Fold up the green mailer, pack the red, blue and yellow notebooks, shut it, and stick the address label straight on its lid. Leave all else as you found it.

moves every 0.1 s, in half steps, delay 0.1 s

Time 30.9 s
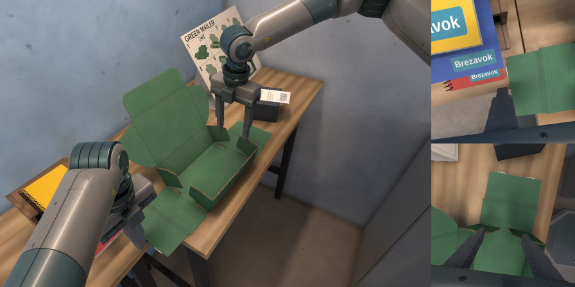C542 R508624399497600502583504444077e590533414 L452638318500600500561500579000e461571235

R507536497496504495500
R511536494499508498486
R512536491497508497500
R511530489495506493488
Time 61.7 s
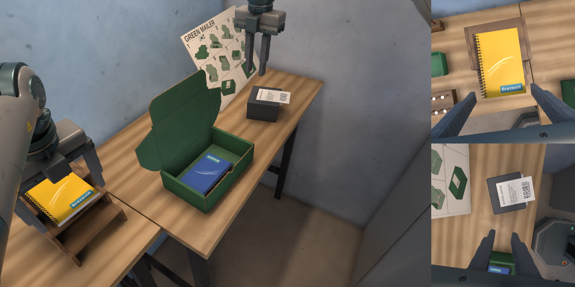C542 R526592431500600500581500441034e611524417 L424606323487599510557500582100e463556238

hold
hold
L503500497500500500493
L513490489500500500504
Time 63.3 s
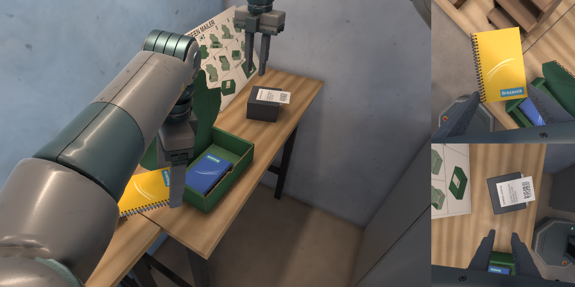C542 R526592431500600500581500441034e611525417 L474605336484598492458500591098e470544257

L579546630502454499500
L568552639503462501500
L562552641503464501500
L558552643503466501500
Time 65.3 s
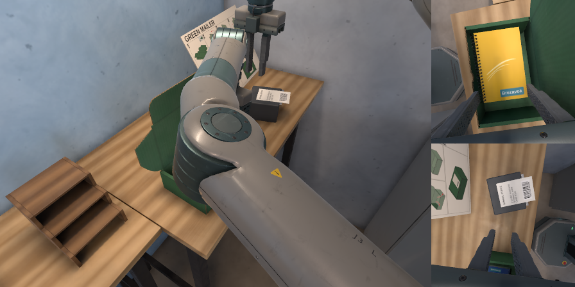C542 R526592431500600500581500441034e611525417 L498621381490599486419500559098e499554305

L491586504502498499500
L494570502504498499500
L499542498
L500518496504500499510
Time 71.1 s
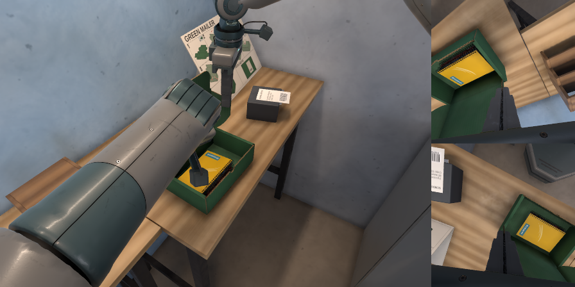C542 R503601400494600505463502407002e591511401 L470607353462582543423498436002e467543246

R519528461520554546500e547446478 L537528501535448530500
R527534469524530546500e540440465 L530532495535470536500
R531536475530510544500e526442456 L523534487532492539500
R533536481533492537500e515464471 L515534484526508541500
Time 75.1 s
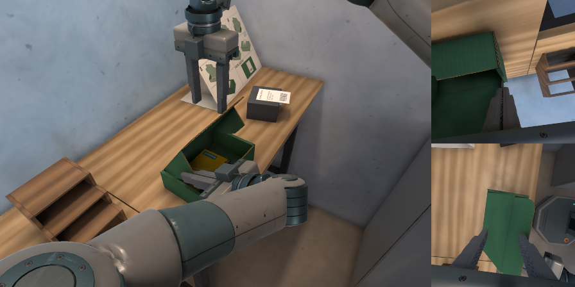C542 R492585377500600500581500441064e575522398 L477616350429542557436496423002e468553260

R515512488
R528524479
R533542475
R530554478
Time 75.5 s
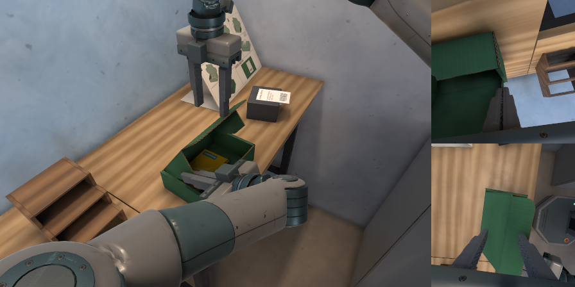C542 R494587376500600500581500441063e576522399 L477616350429541557436496424002e468553260

R520562486
R509564495
R495560504
R486554509503500501500
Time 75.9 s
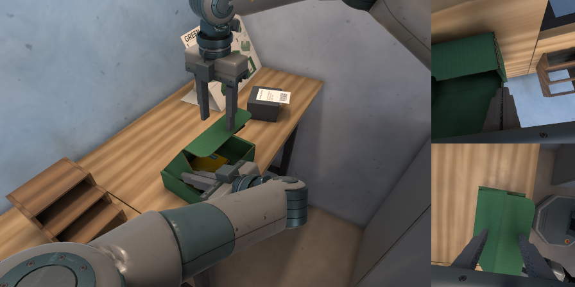C542 R497596374500600500581500441064e578525402 L477616350429541558436496424002e468554260

R479548517507500506500
R475536518509500512500
R480522514509500512500
R491510505505500507500
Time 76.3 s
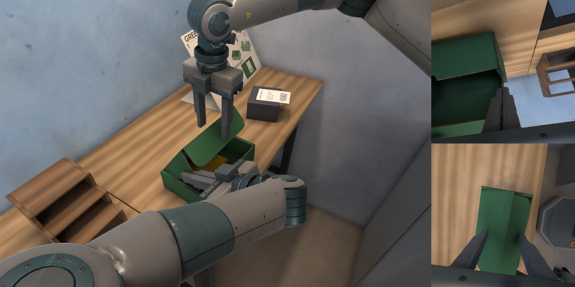C542 R494603376497600502581504441064e576529403 L477616351429542557436496424002e468553259

R515492490495500493500e496498495
R532480477487500483493e493498492 L502500499500500500510
R532478477487500483500 L501500497500500500508
hold
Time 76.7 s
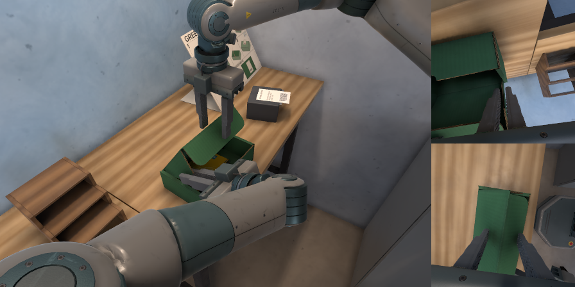C542 R497602374502600499581498441058e576529402 L477616351429542557436496423009e468553260

R510492492496500495497
R505496496 L505494496
L520486484
L535476469
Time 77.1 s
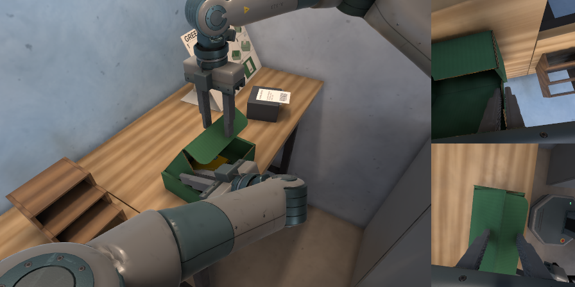C542 R497601373504600497581495441055e576528402 L478616350429542557436496423009e468553259

L548470458
L548470452497500497500e502476495
L515482445491502482500e487474438
L481498443486504463503e475470377
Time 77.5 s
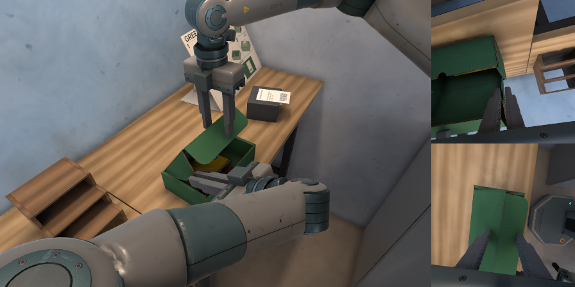C542 R497601373504600497581495441055e576528402 L484612344430543557436496424009e469551259

L463518458477506440503e472472346
L468526482473508423494e480474358
L481526507470510411500e485502392
L488520519470510404500e480552431
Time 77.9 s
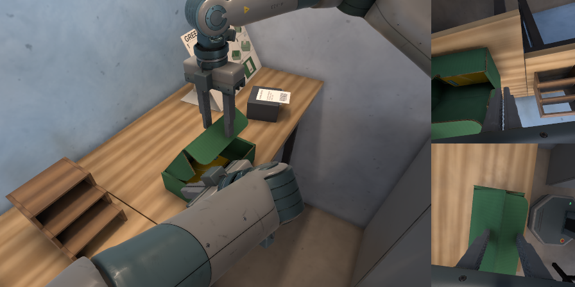C542 R498601373504600497581495441055e576528402 L479616338450570551434507425002e465546240

L491516523470512404495e477596468
L493514520469512402500e479620508
L496512517470512404500e489606538
L502506512479510427500
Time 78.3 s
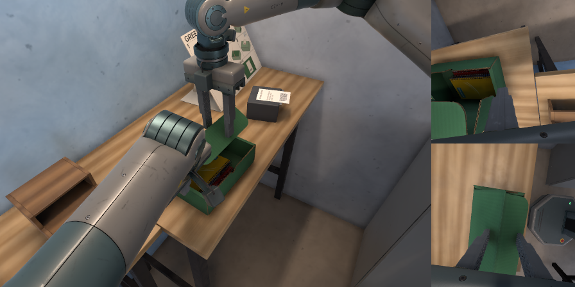C542 R498601373504600497581495441055e576528402 L476618341497593537440528425000e462557232

L505502507488508457500
hold
hold
L504498499500500500500
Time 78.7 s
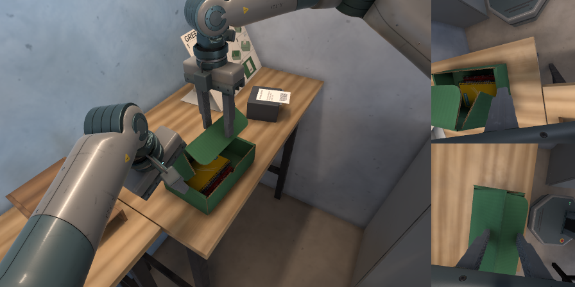C542 R497601373505600497581495441055e576529402 L476619343522593530445537425000e462565237

hold
hold
L510512505
L518526508
L521534509
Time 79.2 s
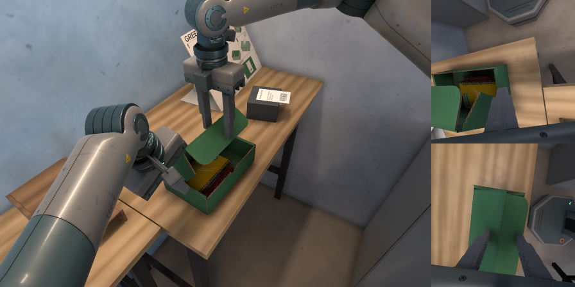C542 R497601373504600497581495441055e576529402 L477621343522593530445537425000e462566238

R504502499501500502500 L516534509
R505514496505500509500 L510530505
R509530495513500517500 L505528502
R511544494522500530500
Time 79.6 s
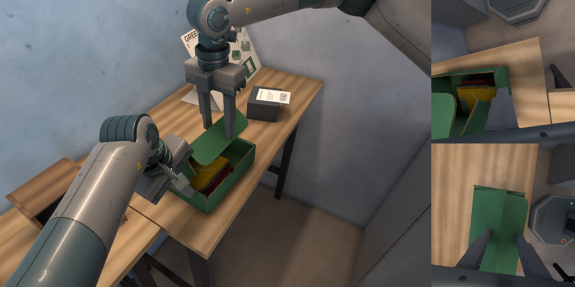C542 R498602373501600500581499441055e577528403 L479625344522593530445537425000e462569239

R511552494529500538497 L502516499
R509554496530500540497
R511554494528500539496
R509550495524500536500e515490505 L502516499497500499500
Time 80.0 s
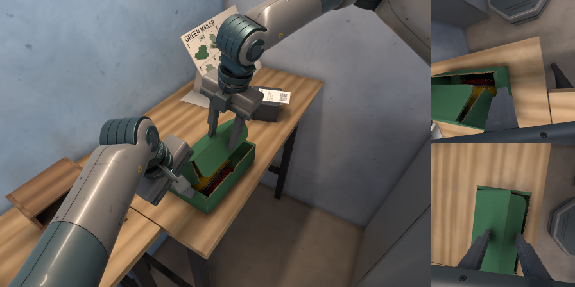C542 R500610372480597515578525443049e583526406 L479626344522592532445538426000e462569239

R509546495522500530497e504492500
R511542494509500514500e496502500
R514538491495500491500
R515536490478500470500
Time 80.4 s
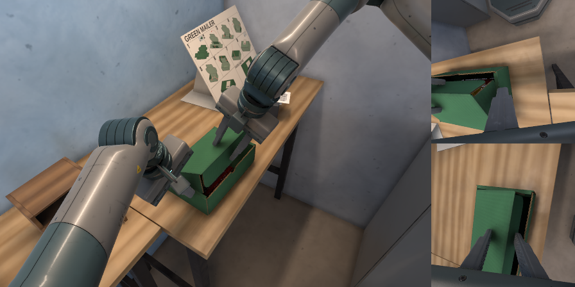C542 R501616370468592523574539446047e584524406 L479626344523592532445539426000e462570239

R517534489468500456505
R519532488465500453500
R517528487469500458510
R515530490478500470500
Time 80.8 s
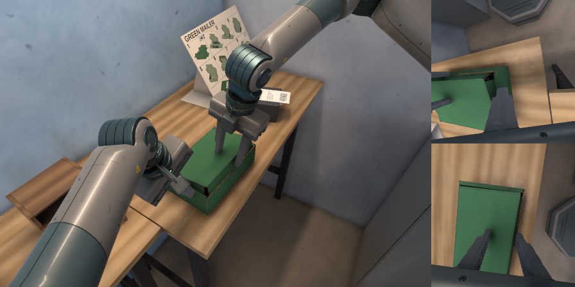C542 R504621369489599509580514442062e581530407 L479626345523592532445539426000e462570239

R510532492487500483503
R507526495493500492500
R506508500
R513462512500498500500
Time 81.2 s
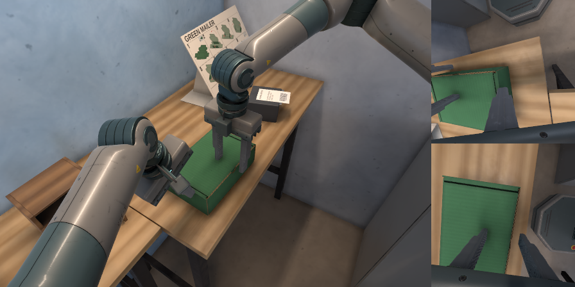C542 R505625368499600501581502441066e577535407 L479626345523592531445539426000e462570239

R524420529502496506494e549458511
R546408564508490516500
R568426594511486524492
R585452617515482529500
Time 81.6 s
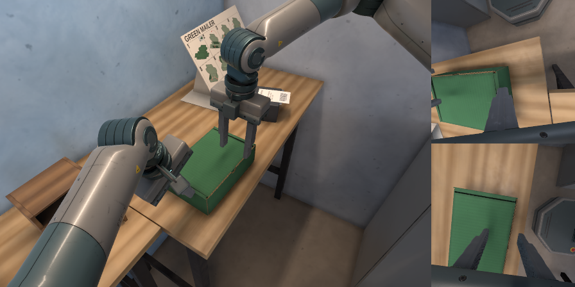C542 R509615373494600503582507444056e584531409 L479626345523592532445539426000e462570239

R591466626515482529496e676512570
R591472628516482530500e684528563
R591476626516482530500e689542552
R593482627515482529500e692560543
